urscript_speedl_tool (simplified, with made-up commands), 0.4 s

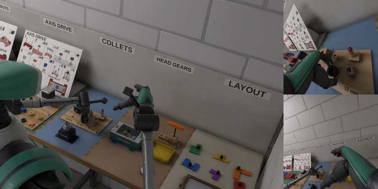R 19 665 941, -57 52 63, 59 -27 76, 96, tips 15 -12 123, 21 106 124, 4 106 125, -13 107 122, -28 104 102. L -187 1116 1362, 0 100 1, 25 1 -97, 48, tips 15 -15 124, 24 -78 125, 7 -78 125, -10 -40 66, -22 -39 60. Base. Camera 1148, 6 57 82, 99 -10 0

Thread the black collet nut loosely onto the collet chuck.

right: speedl(in_tool([0.000, 0.000, 0.000, 0.00, 0.00, 0.00]), a=5)
right: rq_move(0)
right: set_thumb([0.000, 0.000, 0.000])
right: set_index([0.000, 0.000, 0.000])
right: set_middle([0.000, 0.000, 0.000])
right: set_ring([0.000, 0.000, 0.000])
right: set_little([0.000, 0.000, 0.000])
left: speedl(in_tool([0.000, 0.000, 0.000, 0.00, 0.00, 0.00]), a=5)
left: rq_move(154)
left: set_thumb([0.000, -0.013, 0.000])
left: set_index([0.000, 0.013, 0.000])
left: set_middle([0.000, 0.012, -0.002])
left: set_ring([0.000, 0.000, 0.000])
left: set_little([0.000, 0.000, 0.000])
set_base([0.000, 0.000, 0.000])
